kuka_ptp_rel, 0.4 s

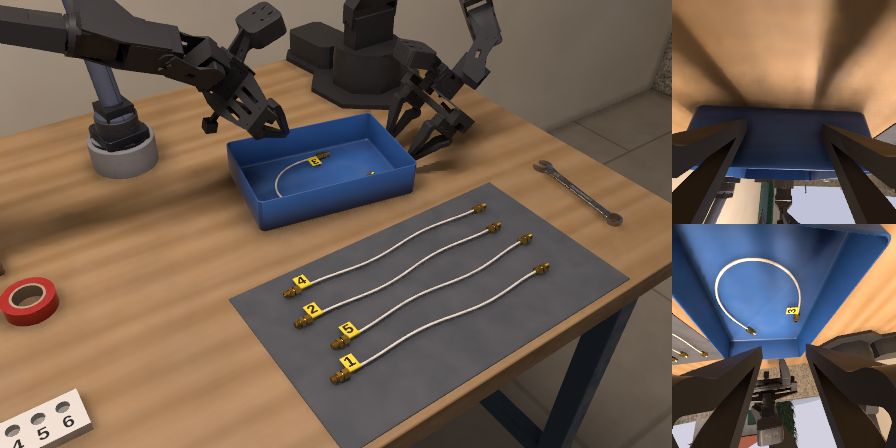R joints 72 30 79 21 29 -22, 219 135 914, 4 70 -72, -99 14 8, 35. L joints 6 5 137 49 60 -137, 288 313 833, -20 -63 -75, 95 -32 2, 60. Camera 831 -321 1363, -56 52 -64, 67 74 1

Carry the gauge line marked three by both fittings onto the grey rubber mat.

R: PTP_REL {A1 0.74, A2 4.44, A3 -5.82, A4 2.89, A5 1.44, A6 -0.99}
R: GRIP(31.1)
L: PTP_REL {A1 -0.83, A2 -6.57, A3 -2.36, A4 -4.71, A5 6.36, A6 9.26}
L: GRIP(46.1)
